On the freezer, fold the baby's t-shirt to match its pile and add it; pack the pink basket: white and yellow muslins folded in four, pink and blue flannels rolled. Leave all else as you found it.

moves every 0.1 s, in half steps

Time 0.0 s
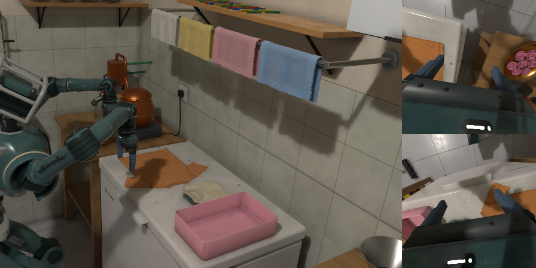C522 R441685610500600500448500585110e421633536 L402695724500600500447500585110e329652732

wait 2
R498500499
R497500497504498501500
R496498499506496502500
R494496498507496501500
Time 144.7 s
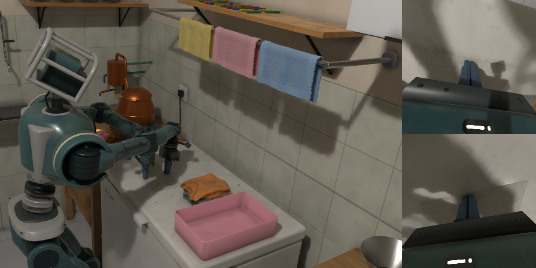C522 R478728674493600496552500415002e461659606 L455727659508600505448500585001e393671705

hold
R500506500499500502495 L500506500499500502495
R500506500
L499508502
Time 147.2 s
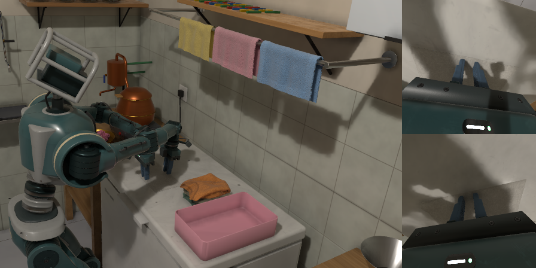C522 R479726674492600495553500415023e461658606 L455726659507600505447499585023e394670705

L500500500500500500500
hold
R500500500500500500512 L500500500500500500512
hold
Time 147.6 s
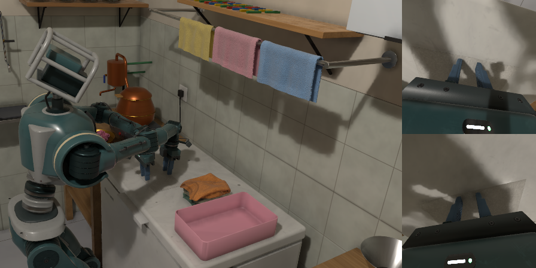C522 R479726674492600495553500415035e461658606 L455726659507600505447499585035e394670705

hold
hold
R500500500500500500512 L500500500500500500512
hold
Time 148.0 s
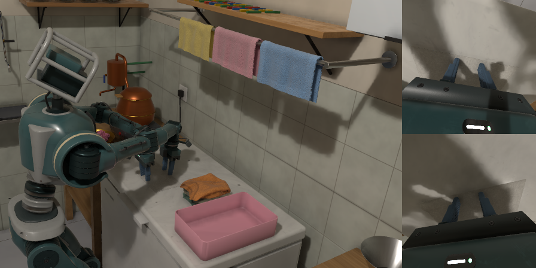C522 R479726674492600495553500415047e461658606 L455726659507600505447499585047e394670705

hold
hold
R500500500500500500511 L500500500500500500511
hold
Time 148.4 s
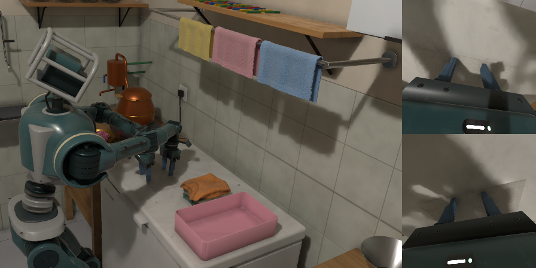C522 R479726674492600495553500415058e461658606 L455726659507600505447499585058e394670705

hold
hold
R500500500500500500512 L500502500500500500512
hold
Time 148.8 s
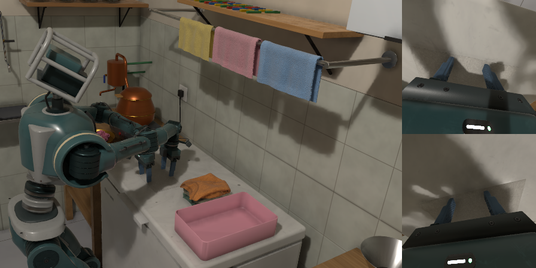C522 R479726674492600495553500415070e461658606 L455726659507600505447499585070e394670705

hold
L500500500
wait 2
R500502500
R500506500 L502504501
R497508500 L502506501
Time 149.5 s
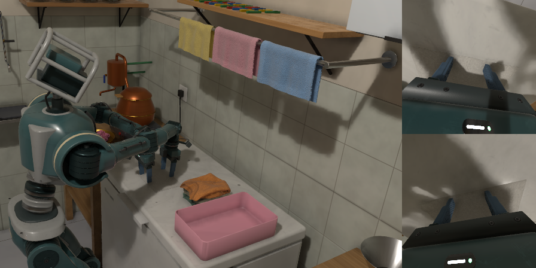C522 R479727674492600495553500415070e461658606 L455727659507600505447499585070e394670704

R497508500 L500508500
R500508500 L500508500
R500508500 L500508500
R500508500 L500508500500500500500
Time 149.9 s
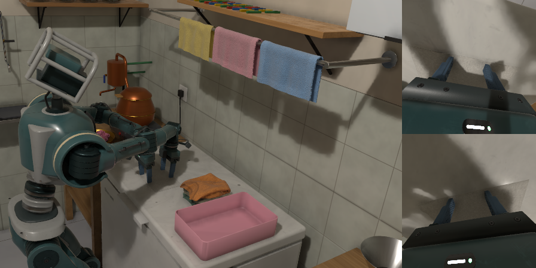C522 R478728674492600495553500415070e460659606 L455727659508600505447500585070e393671704

hold
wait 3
R498508499498502499500 L502506501500502500500
hold
R501508498500500500500
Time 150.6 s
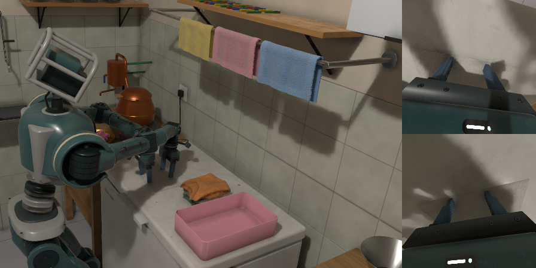C522 R478728674493600496552500415070e460659606 L455727659508600505448500585070e393671704

hold
hold
R500508500498500499496 L500506500500500500496
L500508500
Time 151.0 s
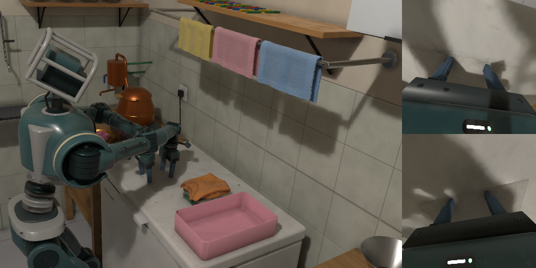C522 R478728674493600496553500415066e461659606 L455727659508600505448500585068e393671704

hold
R500510497
R500510497499500502497 L502510501499500502496
hold
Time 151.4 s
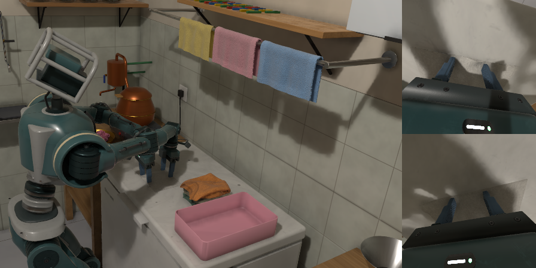C522 R478728674493600496553500415063e461659606 L456727659508600505448500585062e393671704

R501508498497500500496 L499508502500500500497
hold
R500510497500500500496 L499510502500500500496
hold
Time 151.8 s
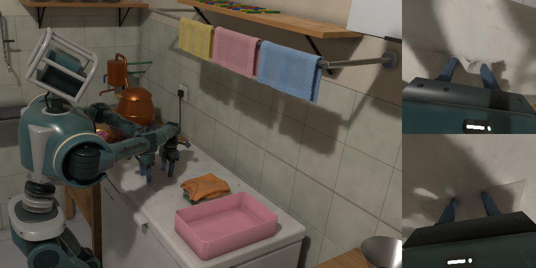C522 R478728674493600496553500415055e461659606 L456727659508600505448500585056e393671704

R500508497497500500497 L500510500499500502496
R501508498
R501510498499502502496 L500508500500500500497
hold
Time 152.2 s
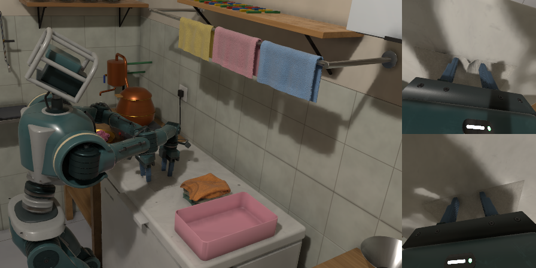C522 R478728674493600496553500415049e461659606 L456727659508600505448500585049e393671704

R500510497497500500496 L500510500500500500496
hold
R500510497500500500497 L499508502499500502496
hold
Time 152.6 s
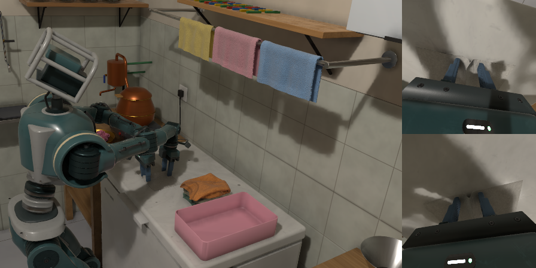C522 R478728674493600496553500415042e461659606 L456727659508600505448500585042e393671704

L499510502
L499510502
R501508498
L500510500500500500500
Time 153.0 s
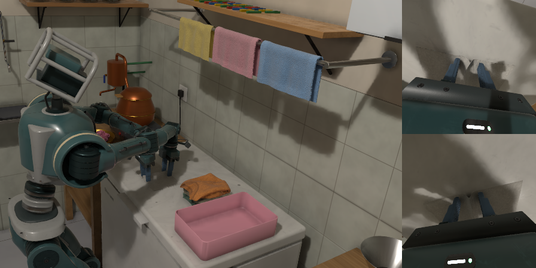C522 R478728674493600496553500415042e461658606 L456727659508600504448500585042e393671704

hold
hold
R500508497497500500495 L499510502500500500496
hold
R501510498
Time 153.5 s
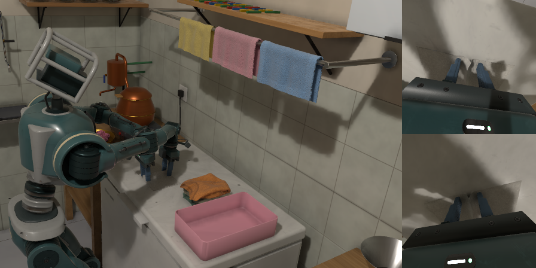C522 R478728674493600496553500415037e461659606 L456727659508600505448500585038e393671705

hold
R503510497499500502496 L500510500499500502495
hold
hold
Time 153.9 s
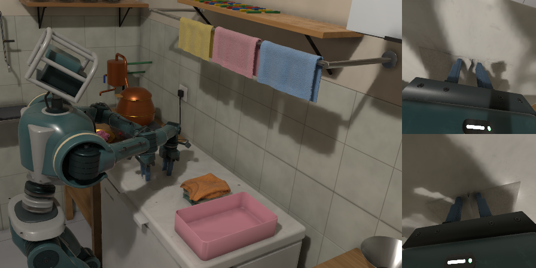C522 R478728674492600496553500415033e460659606 L456727659508600504448500585033e393671704

hold
R500510497498500499496 L499510502500500500496
hold
hold
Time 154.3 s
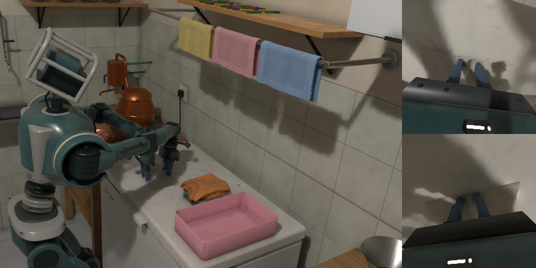C522 R478728674493600496553500415029e461659606 L456727659508600505448500585029e393671705

hold
R501508498499500502495 L500508500499500502495
hold
R500510497 L499510502500500500500
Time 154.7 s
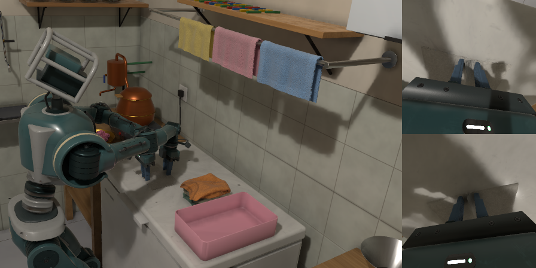C522 R478728674493600496553500415024e461659606 L456727659508600504448500585025e393671704

hold
R501510498497500500496 L499510502500500500496
R501508498
hold
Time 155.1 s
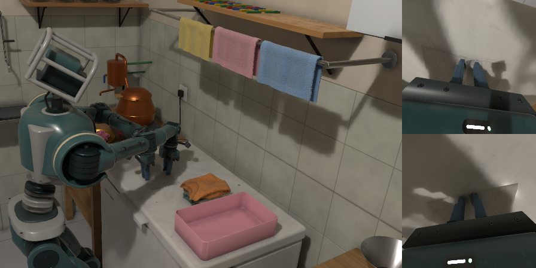C522 R478728674493600495553500415020e460659606 L456727659508600504448501585021e393671705

R501510498
R500510497500500500496 L500510500499500502495
hold
hold
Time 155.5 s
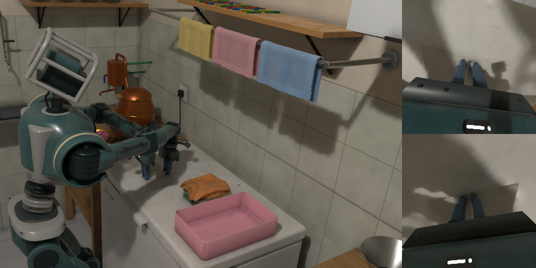C522 R478728674493600496553500415017e461658606 L456727659508600504448501585017e393671705

hold
R503510497497502500495 L500508500500500500495
hold
hold
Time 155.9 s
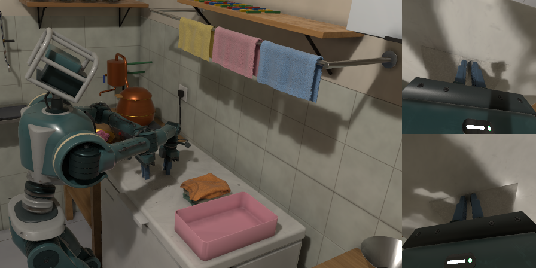C522 R478728674493600496553500415013e460659606 L456727660508600504448500585013e393671705

L500510500
R503508497500500500496 L500510500500500500496
hold
R500510500
